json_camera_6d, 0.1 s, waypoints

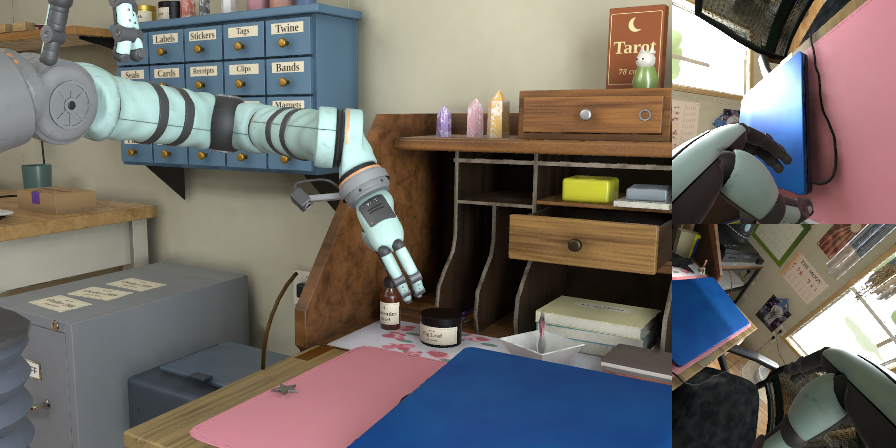R -190 -133 556, 0 99 16, 82 9 -56, 81, tips 13 -10 103, 18 89 104, 3 90 105. L 82 75 899, 37 84 39, -26 -31 91, 40, tips 13 -13 104, 18 -65 105, 3 -65 105. Camera 1106, -1 -99 -15
{"right": {"position": [-0.190, -0.133, 0.556], "rotation": [0.569, -0.128, 0.812, 0.822, 0.087, -0.562], "gripper": 0.081, "thumb": [0.013, -0.010, 0.103], "index": [0.018, 0.089, 0.104], "middle": [0.003, 0.090, 0.105]}, "left": {"position": [0.082, 0.075, 0.899], "rotation": [-0.892, 0.439, -0.107, -0.263, -0.309, 0.914], "gripper": 0.040, "thumb": [0.013, -0.013, 0.104], "index": [0.018, -0.065, 0.105], "middle": [0.003, -0.065, 0.105]}}

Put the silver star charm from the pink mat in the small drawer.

{"right": {"position": [-0.190, -0.134, 0.556], "rotation": [0.569, -0.129, 0.812, 0.822, 0.085, -0.563], "gripper": 0.081, "thumb": [0.013, -0.010, 0.103], "index": [0.018, 0.089, 0.104], "middle": [0.003, 0.090, 0.105]}, "left": {"position": [0.049, 0.088, 0.896], "rotation": [-0.947, 0.317, -0.056, -0.152, -0.287, 0.946], "gripper": 0.041, "thumb": [0.013, -0.013, 0.104], "index": [0.018, -0.065, 0.105], "middle": [0.004, -0.065, 0.105]}}
